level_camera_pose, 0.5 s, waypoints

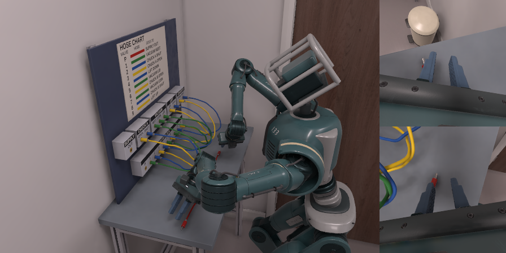R 142 727 1259, -12 74 67, 99 2 15, 31. L -85 742 818, -53 76 -37, -67 -11 74, 26. Base. Camera 1618, -2 44 90, 100 5 0
R536682565488574567599502515031 L479685454447576463433489574026 B500500500

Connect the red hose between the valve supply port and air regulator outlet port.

R527688570493573568600501510031 L486688454460572444418500558026
